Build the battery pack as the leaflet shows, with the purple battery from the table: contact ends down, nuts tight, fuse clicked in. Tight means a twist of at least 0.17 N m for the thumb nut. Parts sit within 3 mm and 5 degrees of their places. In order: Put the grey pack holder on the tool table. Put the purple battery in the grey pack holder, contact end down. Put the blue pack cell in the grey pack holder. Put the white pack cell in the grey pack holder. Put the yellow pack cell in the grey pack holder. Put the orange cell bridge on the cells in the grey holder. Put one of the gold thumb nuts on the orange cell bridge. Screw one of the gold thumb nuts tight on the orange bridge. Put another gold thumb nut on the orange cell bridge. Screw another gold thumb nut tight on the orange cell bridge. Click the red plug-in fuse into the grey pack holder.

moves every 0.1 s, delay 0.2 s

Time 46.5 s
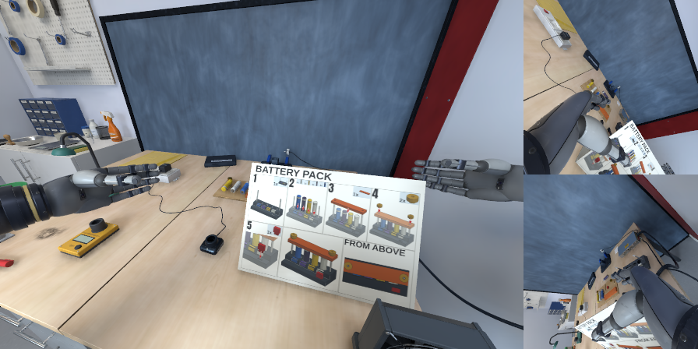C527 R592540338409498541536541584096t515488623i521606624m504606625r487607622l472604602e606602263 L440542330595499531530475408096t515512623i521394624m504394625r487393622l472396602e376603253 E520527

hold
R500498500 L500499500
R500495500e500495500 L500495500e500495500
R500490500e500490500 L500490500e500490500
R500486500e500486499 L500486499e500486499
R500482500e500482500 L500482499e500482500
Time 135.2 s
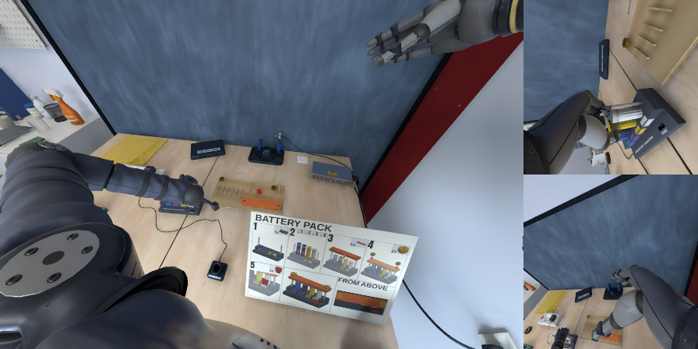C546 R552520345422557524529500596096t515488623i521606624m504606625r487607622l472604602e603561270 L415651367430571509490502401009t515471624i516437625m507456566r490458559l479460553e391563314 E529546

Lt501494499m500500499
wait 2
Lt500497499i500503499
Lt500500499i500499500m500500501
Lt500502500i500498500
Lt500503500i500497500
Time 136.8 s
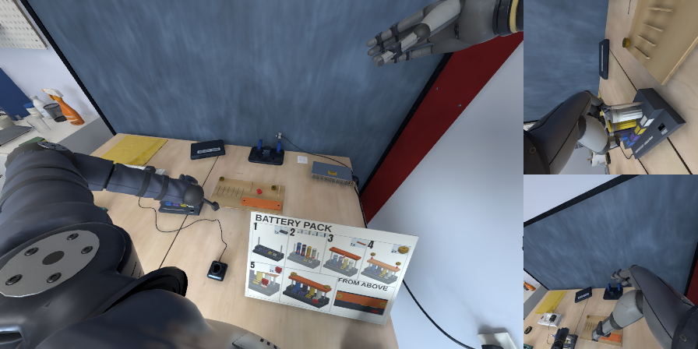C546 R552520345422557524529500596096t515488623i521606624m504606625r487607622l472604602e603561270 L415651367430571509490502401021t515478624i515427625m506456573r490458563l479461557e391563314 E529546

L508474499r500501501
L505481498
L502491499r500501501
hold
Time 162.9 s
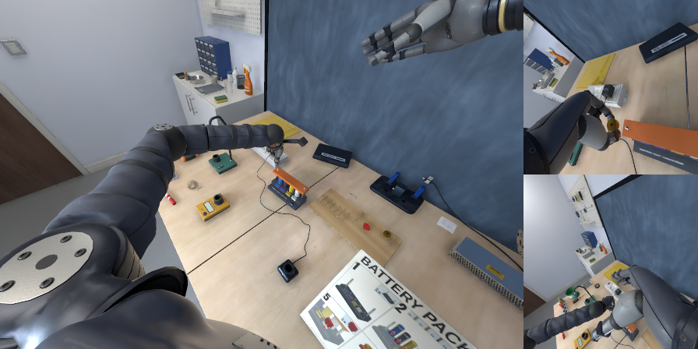C546 R550520346421558522527500596096t515488623i521606624m504606625r487607622l472604602e602560271 L517632399499600501483500401010t515471624i516437625m507455563r490457556l478458551e441568340 E529546

R503500499 L508500498500501500500 B500500504
R503500499 L507500499500501500500 B500500503
R503500498 L506500499500501500500
R502500498 L504499499
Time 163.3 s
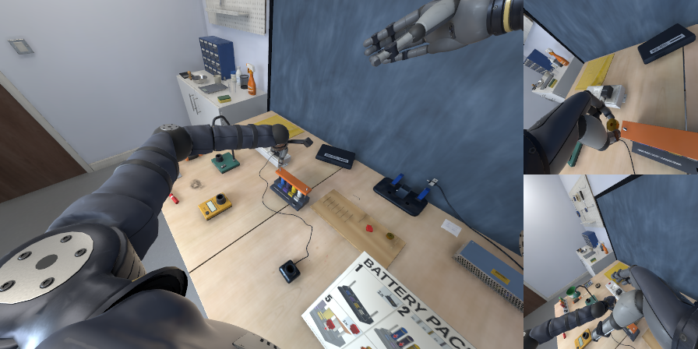C546 R551520346422558523528500596096t515488623i521606624m504606625r487607622l472604602e603560271 L521632398500600500481500402010t515471624i516437625m507455563r490457556l478458551e444568341 E529546

R502500499500501500500 L503499499500501500500
R502499499 L503499500
hold
hold
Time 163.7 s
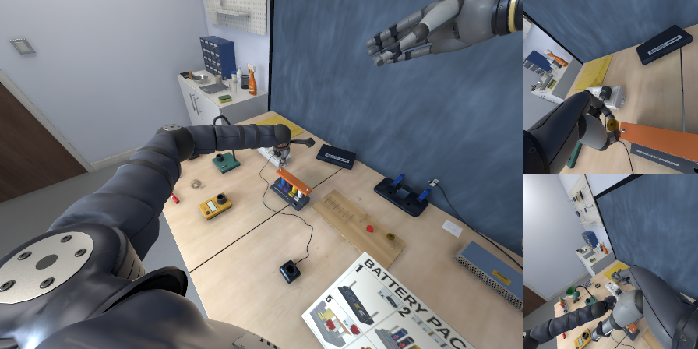C546 R552520345422558524529500596096t515488623i521606624m504606625r487607622l472604602e603561270 L523632398500600500480500402010t515471624i516437625m507455563r490457556l478458551e445569341 E529546

hold
hold
Ri498500500m500487500r500495501
Ri496500500m500461491r500472499l501485506
Ri495500500m501444468r501440477l505454502
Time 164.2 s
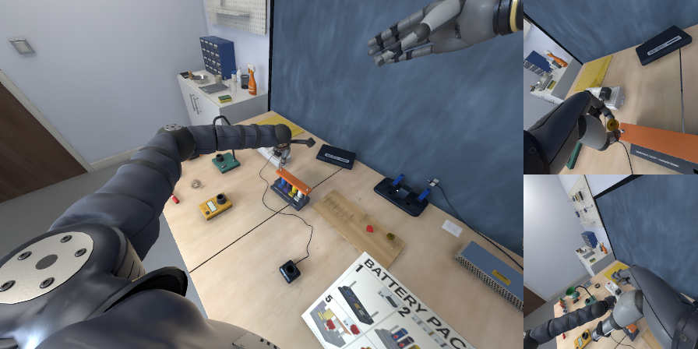C546 R552520345422558524529500596096t515488623i521606624m504603625r487606622l472604602e603561270 L523632398500600500480500402010t515471624i516437625m507455563r490457556l478458551e445569341 E529546

Rm502455454r502443452l507437477
Ri498500500m502479461r505469448l506455454
Rr502494470l504484459
Rr500500490l500500480
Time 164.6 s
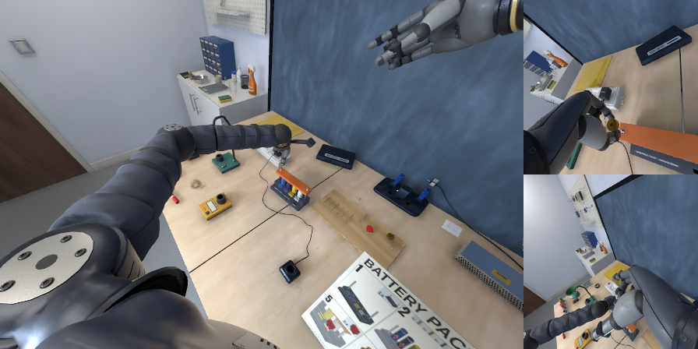C546 R552520345422558524529500596071t515488623i516604624m506544581r490540577l478539581e603561270 L523632398500600500480500402010t515471624i516437625m507455563r490457556l478458551e445569341 E529546

Rr500500498l501500497
Rr500500498l501500497e504497497
Rl501500498e513488490
Re522480482
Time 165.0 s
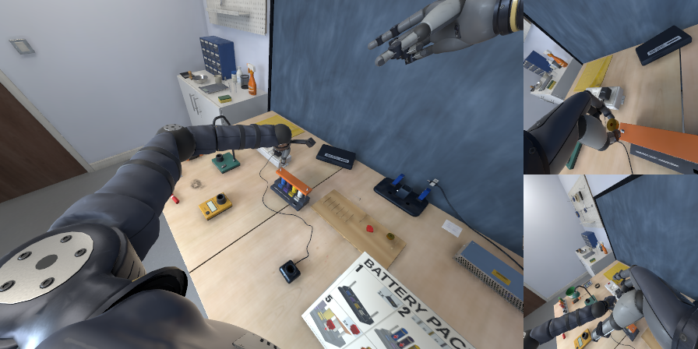C546 R552520345422558523529500596072t515488623i515606624m506544575r490540567l479538562e604560270 L523632398500600500480500402010t515471624i516437625m507455563r490457556l478458551e445569341 E529546

Re523476478 Le500500500
Re521474477
Re516473480
Re514473479
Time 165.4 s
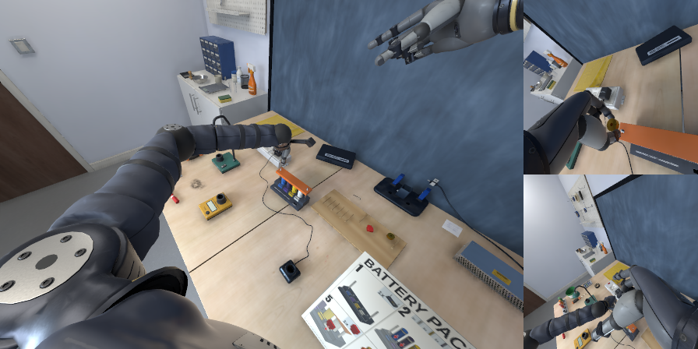C546 R552520345422558523529500596072t515488623i515606624m506544575r490540566l479539560e613550261 L523632398500600500480500402010t515471624i516437625m507455563r490457556l478458551e445569341 E529546

Re511472480
Re508473482
Re506472481
Re503469482
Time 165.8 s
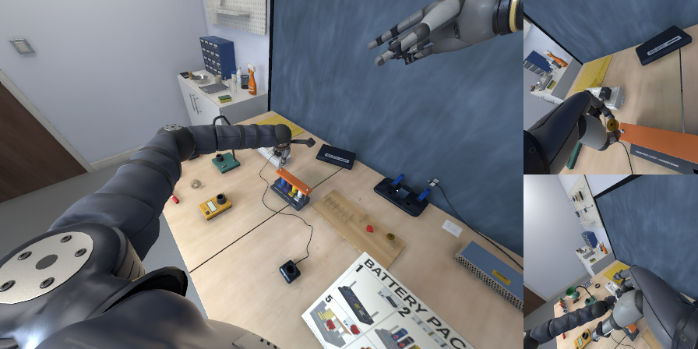C546 R552520345422558523529500596072t515488623i515606624m506544575r490540566l479539560e618539253 L523632398500600500480500402010t515471624i516437625m507455563r490457556l478458551e445569341 E529546

Re501471483
Re499473484
Re497473485
Re495473486
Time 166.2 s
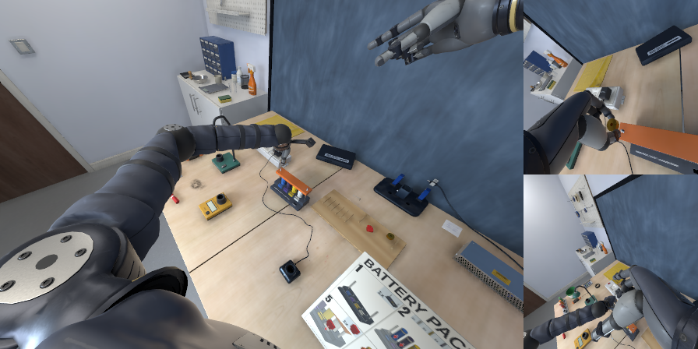C546 R552520345422557523529500596072t515488623i515606624m506544575r490540566l479539560e618526246 L523632398500600500480500402010t515471624i516437625m507455563r490457556l478458551e445568341 E529546

Re495478489
hold
hold
hold
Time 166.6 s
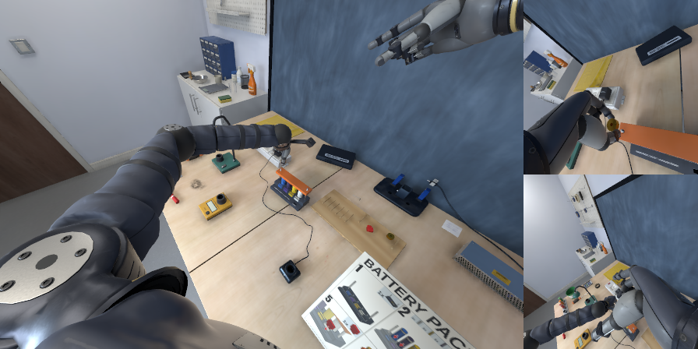C546 R552520345422557524529500596072t515488623i515606624m506544575r490540566l479539560e617518241 L523632398500600500480500402010t515471624i516437625m507455563r490457556l478458551e445569341 E529546

hold
R499501500500499499500t500501500i500499500
R496509500499496495500t500509502i500491502
R492518501497493491500t500512501i500488501
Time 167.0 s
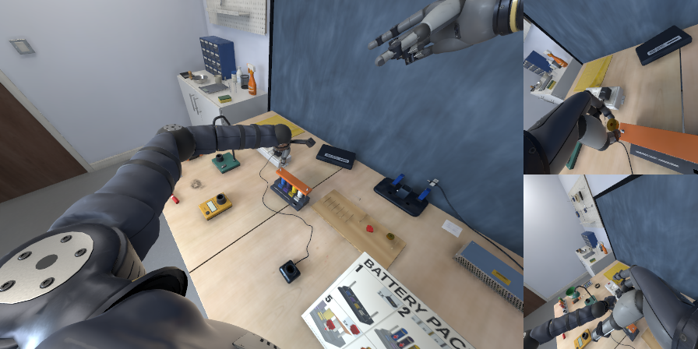C546 R552521345422559522528500596070t515489623i515604624m506544575r490540566l479539560e617518242 L523632398500600500480500402010t515471624i516437625m507455563r490457556l478458551e445569341 E529546

R489524502497491487500t500515501i500485501
R487527503497489485500t500511500i500488500e490499515
R487528502498489485500t500511500i500488500
R487528501499489485500t500512500i500488500
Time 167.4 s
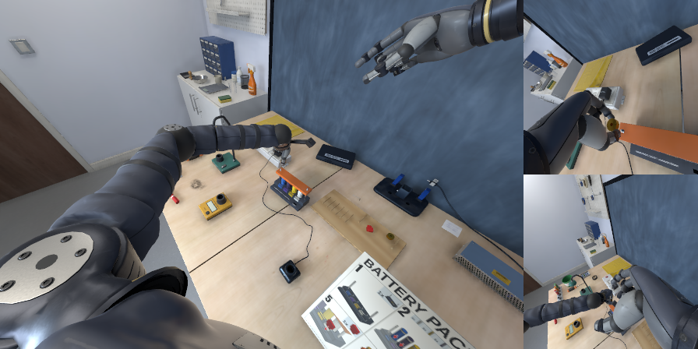C546 R548531346431572511516500599046t515504625i515588625m506544575r490540566l479539560e614519247 L523632398500600500480500402010t515471624i516437625m507455563r490457556l478458551e445569341 E529546

R487528501499489484500t500511500i500488500
R487528502499488484500t500510500i500488500
R487529501500488485500t500509500i500488500
R487529501501489485500t500509500i500488500e488499512
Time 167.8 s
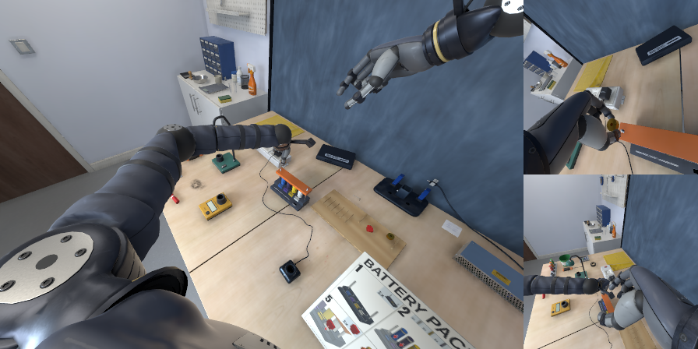C546 R543544346449586499498500600026t515517625i515573626m506544575r490540566l479539560e609520254 L523632398500600500480500402010t515471624i516437625m507455563r490457556l478458551e445569341 E529546

R487528500502489485500t500510500
R486528500503489485500t500511500i500494500
R486529500503489485500t500504499i501495499m500500499
R487529500503489485500t501512496i503485495m500500497r500500498l500500498
